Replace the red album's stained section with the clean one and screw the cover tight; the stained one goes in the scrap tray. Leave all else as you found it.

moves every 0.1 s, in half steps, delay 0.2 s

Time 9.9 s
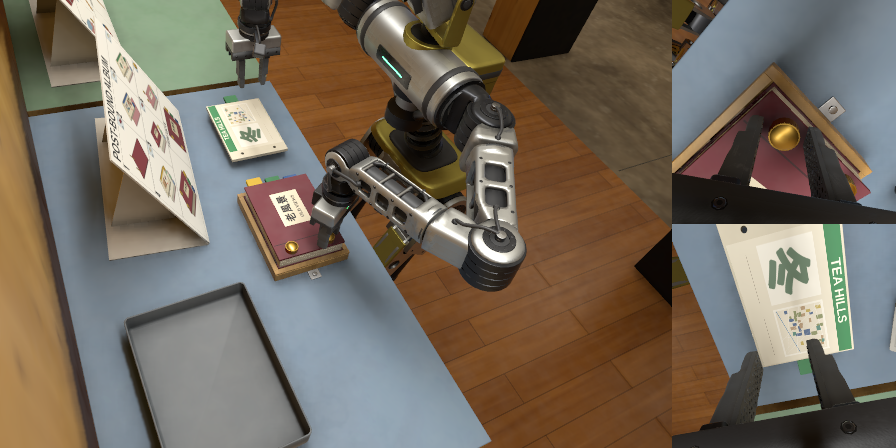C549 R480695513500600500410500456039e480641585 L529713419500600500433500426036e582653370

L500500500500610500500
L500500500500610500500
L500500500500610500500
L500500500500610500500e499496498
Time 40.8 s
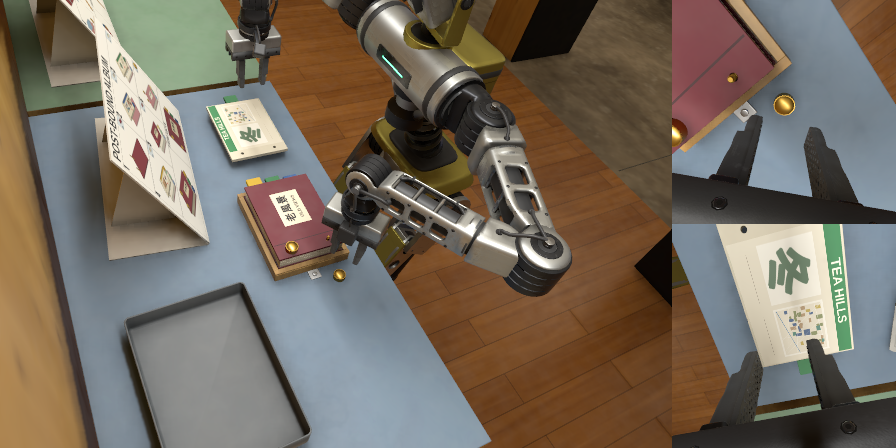C549 R480695513500600500410500456039e480640585 L537709406500600500571500430038e599653370

L500500500500612500500
L500500500500610500500
L500500500500610500500
L497500499498604501500
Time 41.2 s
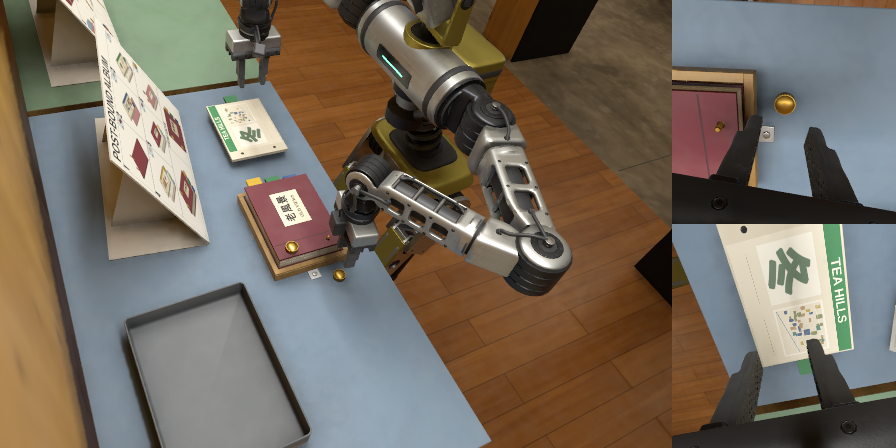C549 R480695513500600500410500456039e480640585 L537709406500600500506500400038e599653370

L491500500500570500500e489496497
L481500504500536500500e477494499
L466498505500526500500e462496498
L458498507500528500500e453498499
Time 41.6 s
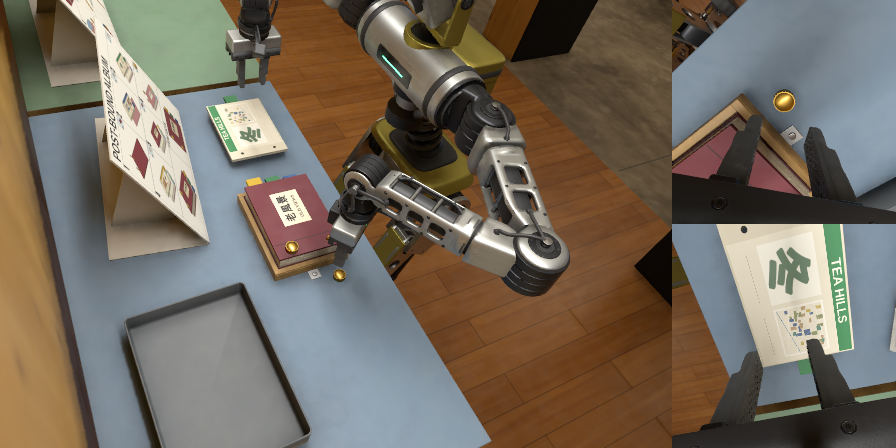C549 R480695513500600500410500456039e480640585 L534709406500600500453500412038e597652369

L452498509500532500500e447498504
L449498508500534500500e446500503
L449498508500534500500e448498506
L449498508498534501500
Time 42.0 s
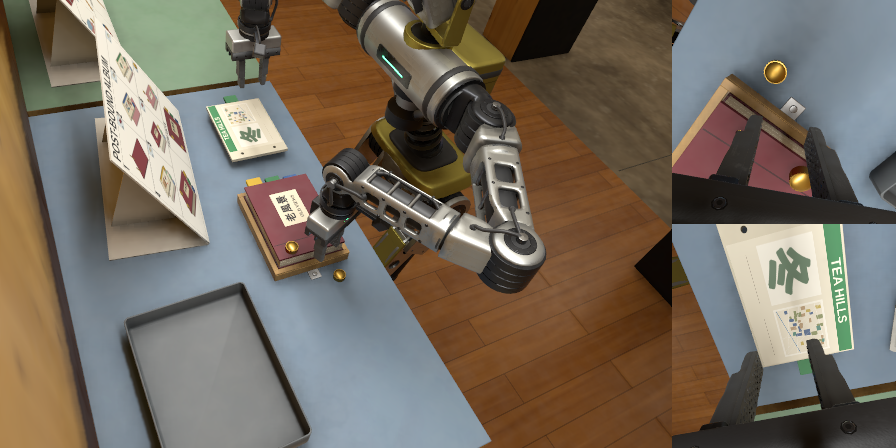C549 R480695513500600500410500456039e480640585 L523708408501600500431501427038e585652370

L451496507498534501500
L456496507501530502500
L466498505501522502500
L477500504500516500500
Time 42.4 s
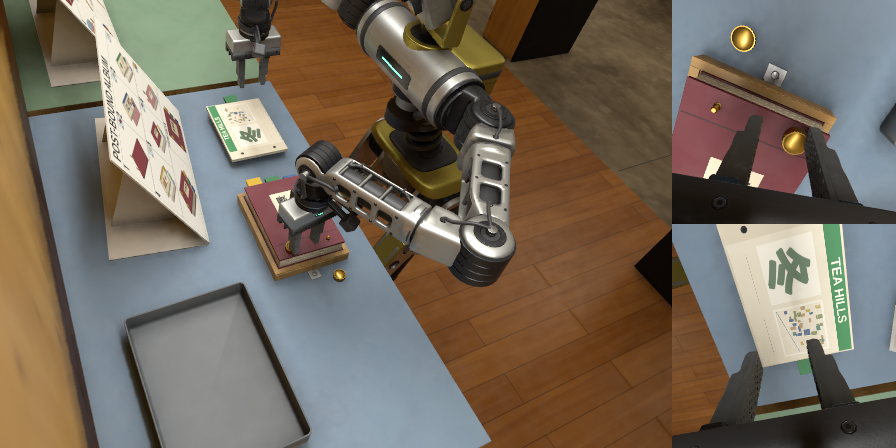C549 R480695513500600500410500456039e480641585 L514708410500600500417500444038e575652372

L488500502
hold
hold
hold
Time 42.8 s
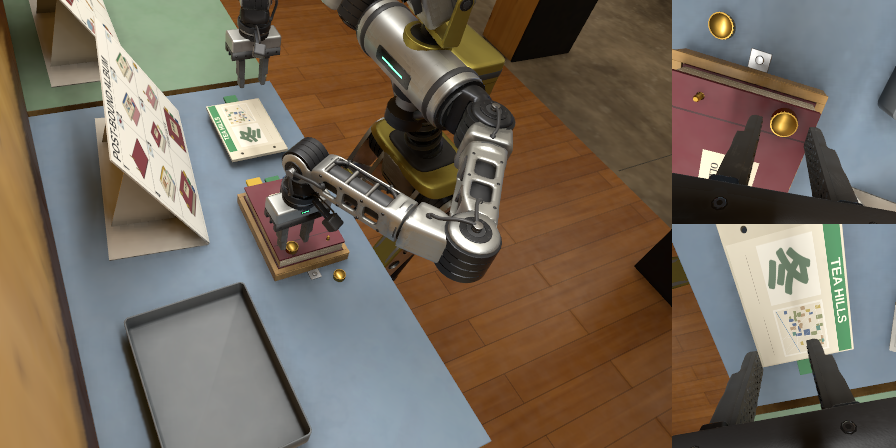C549 R480695513500600500410500456039e480641585 L511708410500600500413500450038e572652372

hold
L500510500
L500522500
L500526500
L500524500
L500514500
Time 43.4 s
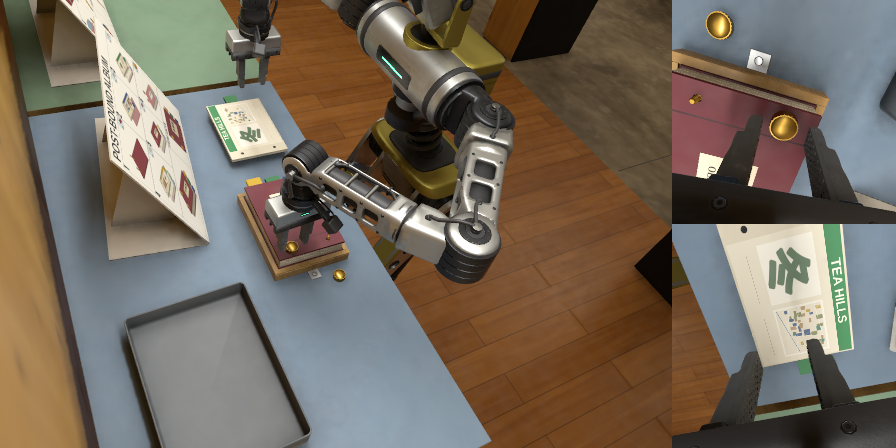C549 R480695513500600500410500456039e480641586 L511712410500600500413500450038e572653372

hold
hold
L500500500500502500478
hold
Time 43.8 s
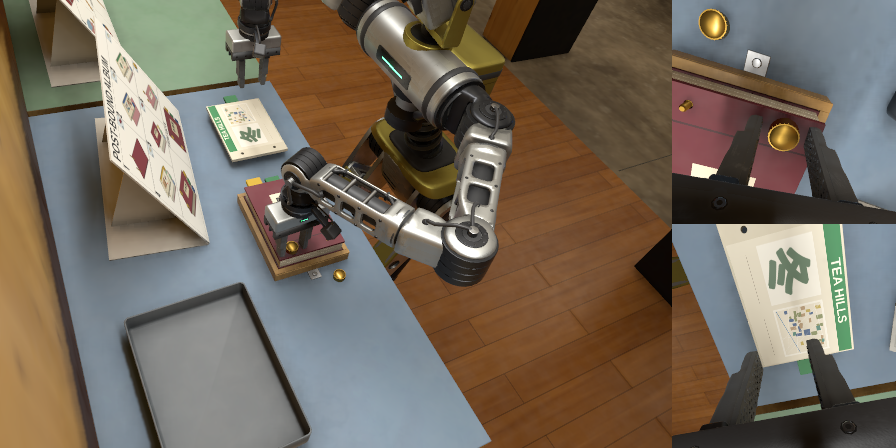C549 R480695513500600500410500456039e480641586 L511713410500600500413500450038e572654372

hold
hold
L499500498500474500500
L499500498500430500500
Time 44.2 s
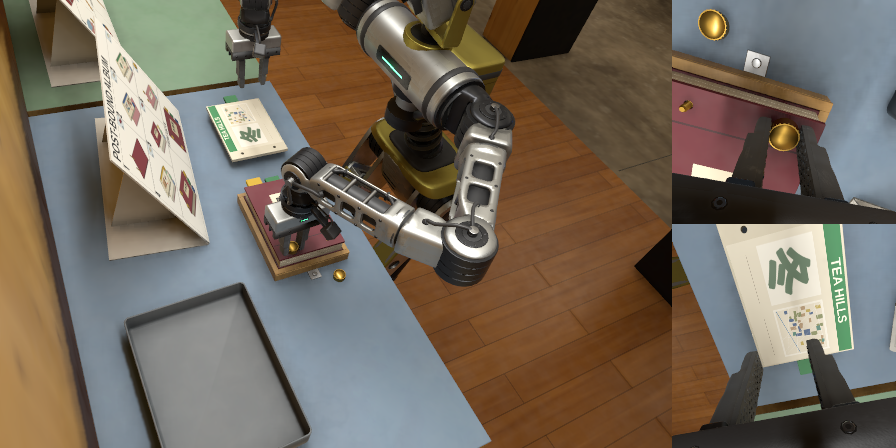C549 R480695513500600500410500456039e480641586 L511713410500600500413500451024e572654372

L499500498500400500500e500498500
L499500498500390500500
L499500498500390500500
L499500498500390500500e500500500
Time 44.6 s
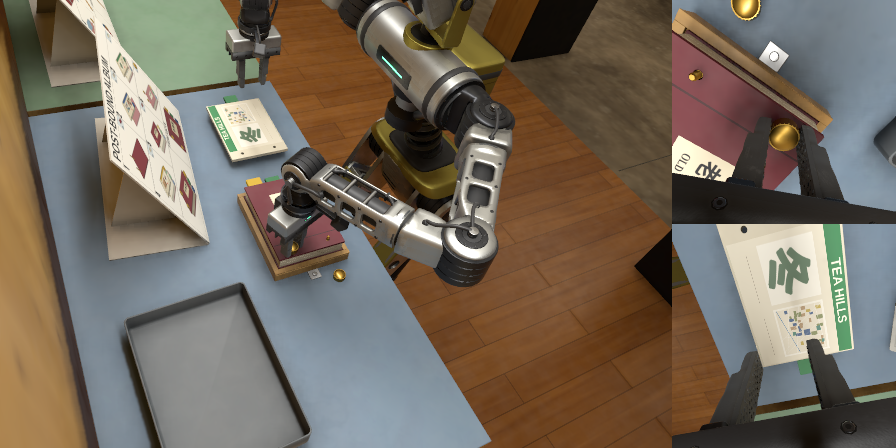C549 R480695513500600500410500456039e480641586 L511713410500600500451500413024e572654372

L499500498500390500500
L499500498500388500500
L499500498500388500500e500498500
L499500498500390500500
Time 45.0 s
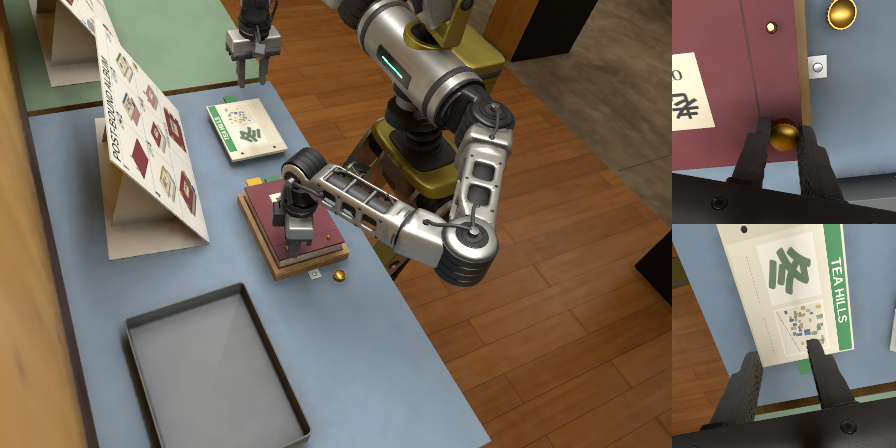C549 R480695513500600500410500456039e480641586 L511713410500600500532500405024e572655372

L499500498500390500500
L499500498500390500500
L499500498500390500500e498500501
L499500498500390500500
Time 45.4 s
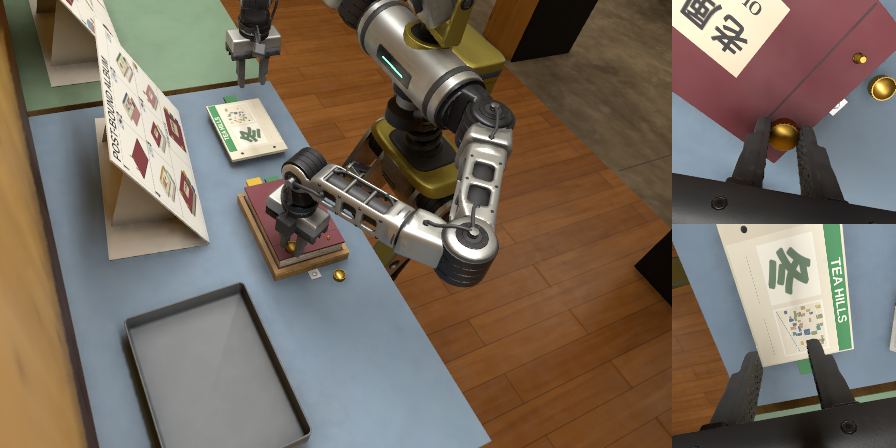C549 R480695513500600500410500456039e480640585 L511713410500600500591500460024e572655372

L499500498500390500500
L499500498500388500500e498500501
L499500498500414500500
L499500498500458500500
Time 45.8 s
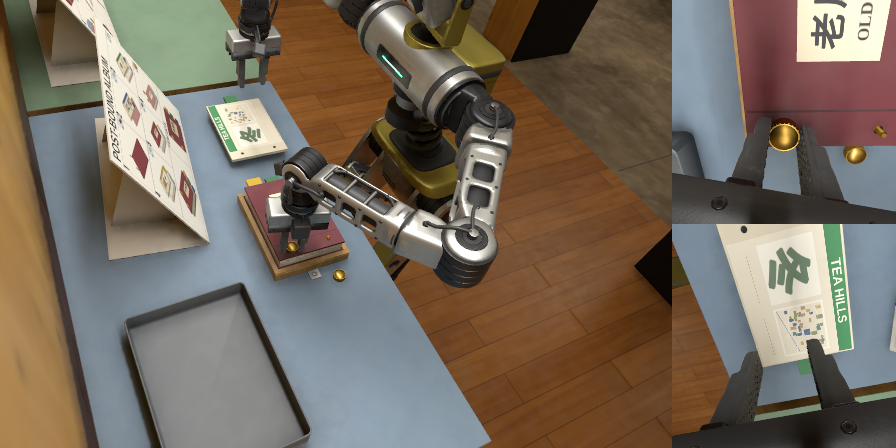C549 R480695513500600500410500456039e480640585 L511713410500600500587500550024e572655372

hold
hold
L499500498500502500512
hold
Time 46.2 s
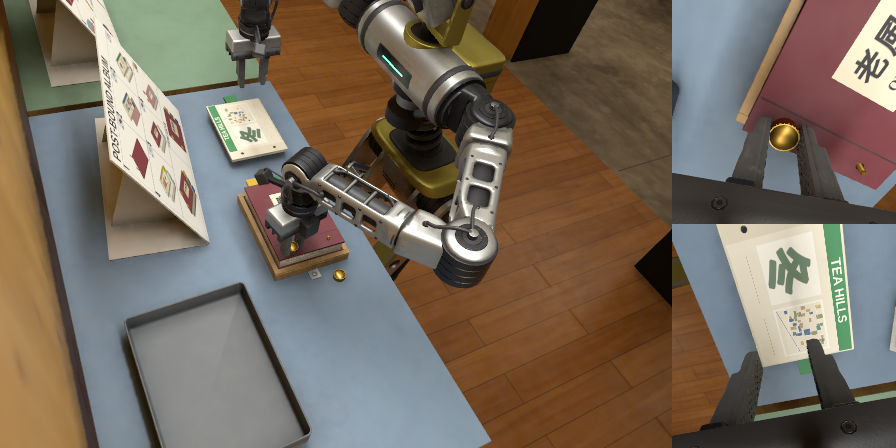C549 R480695513500600500410500456039e480640586 L511713410500600500576500565024e572655372

hold
hold
L501500502500508500500
L501500502500546500500
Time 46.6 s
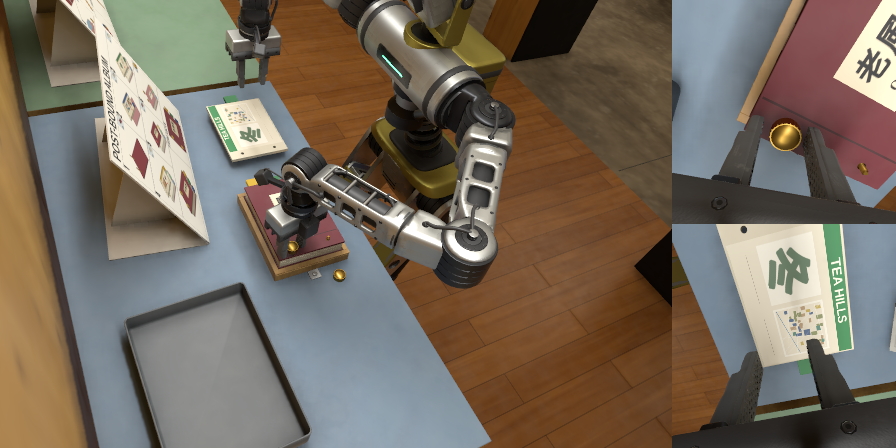C549 R480695513500600500410500456039e480640585 L510713410500600500576500565036e572655372

L500500500500588500500
L500500500500606500500e500496500
L500500500500610500500
L500500500500610500500
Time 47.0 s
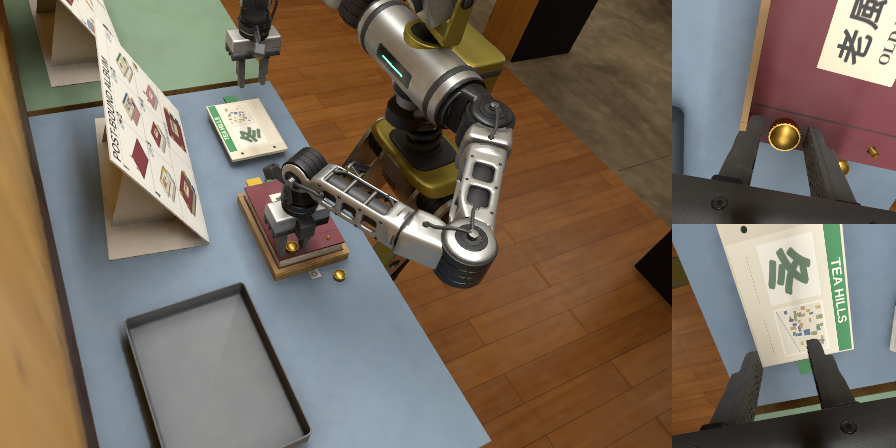C549 R480695513500600500410500456039e480640586 L510713410500600500599500516036e572655372

L500500500500610500500
L500500500500610500500e496490500
L500500500500610500500
L500498500500610500500
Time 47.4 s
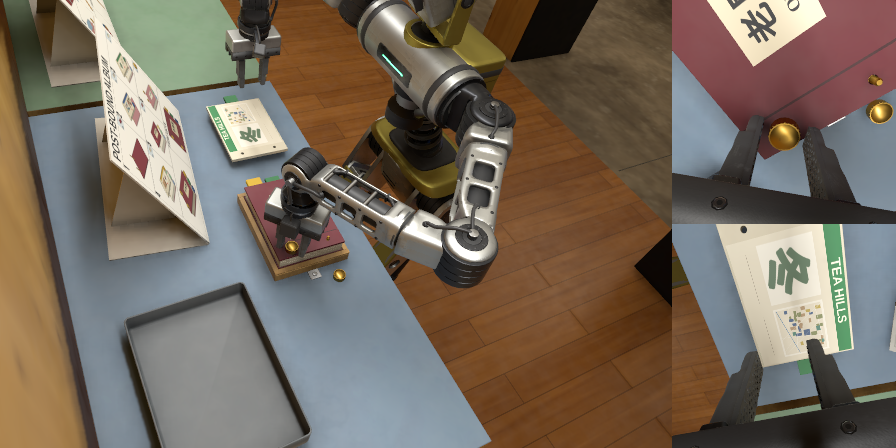C549 R480695513500600500410500456039e480641586 L511713410500600500578500438036e572654372

L500498500500610500500
L500502500500610500500
L500500500500610500500e498496501
L500500500498610501500
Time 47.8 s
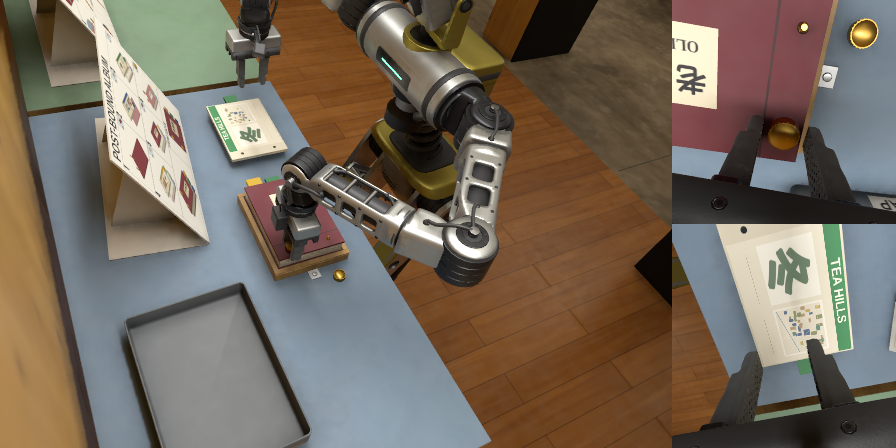C549 R480695513500600500410500456039e480641586 L511713410500600500517500401036e572655372

L500500500498610501500
L500502500500610500500
L500500500500610500500e502496499
L500500500500610500500
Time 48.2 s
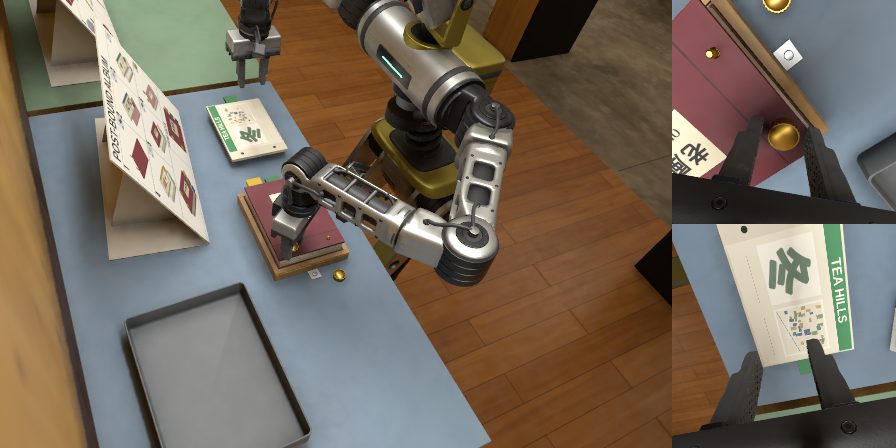C549 R480695513500600500410500456039e480641585 L510713410500600500431500428036e572654372

L500500500500610500500
L500500500500610500500e497494499
L500500500500610500500
L500498500500610500500
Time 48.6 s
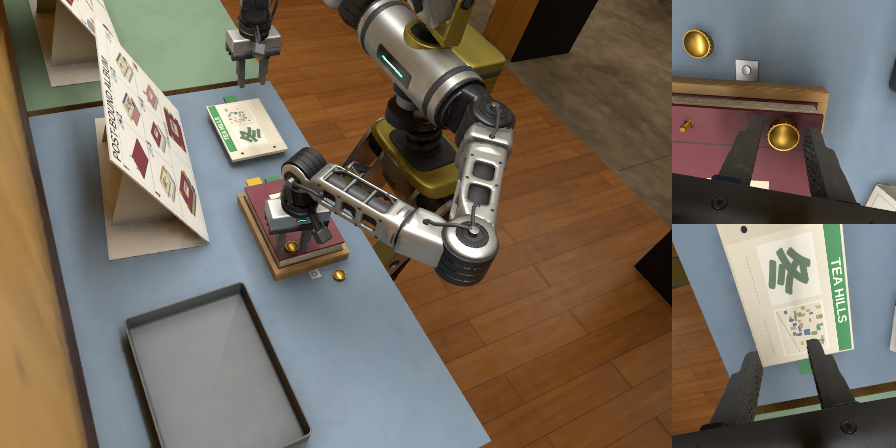C549 R480695513500600500410500456039e480641586 L511713410500600500400500492036e572653372

L500500500500610500500
L500500500500610500500
L500500500500610500500e499492498
L500500500500610500500
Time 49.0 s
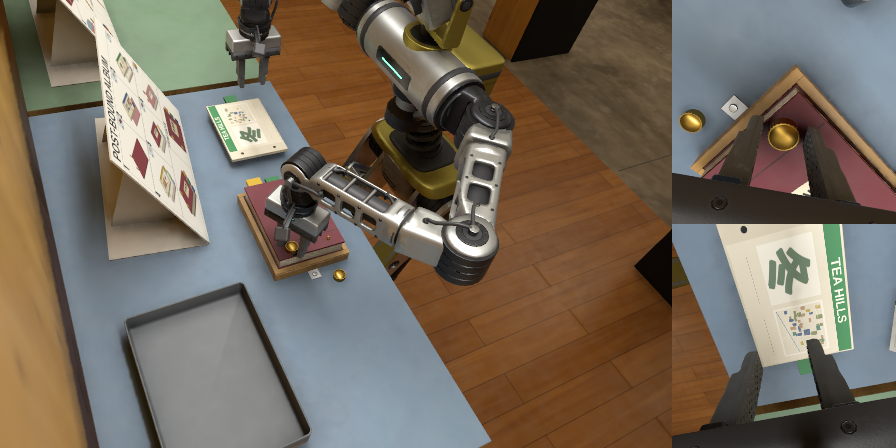C549 R480695513500600500410500456039e480641586 L511713410500600500427500568036e572654372

L500500500501610502500
L500500500500610500500
L500500500500604500500
L500500500500564500500
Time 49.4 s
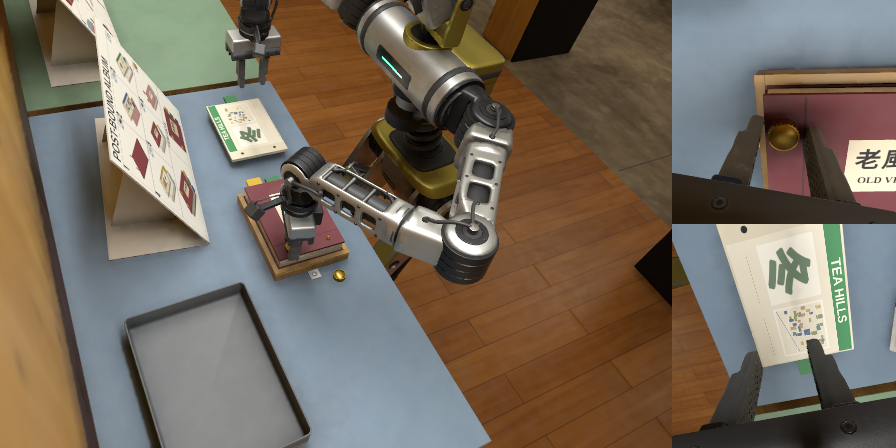C549 R480695513500600500410500456039e480641585 L511713410500600500500500600036e572653372

L499500498500522500500
L500500500
hold
hold
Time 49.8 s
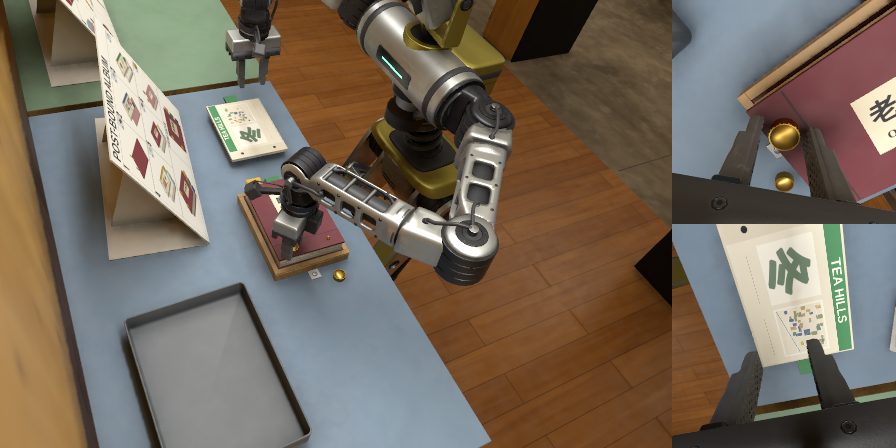C549 R480695513500600500410500456039e480641586 L510713410500600500539500592036e572654372

hold
L500500500500500500480
hold
hold
hold
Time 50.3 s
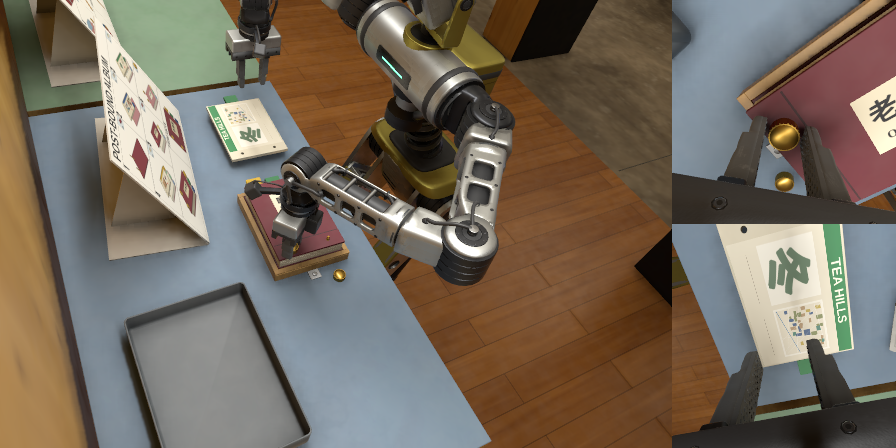C549 R480695513500600500410500456039e480641586 L511713410500600500539500592024e572654372

L500500500500476500500e501492497
L500500500500432500500
L500500500500400500500
L500500500500390500500
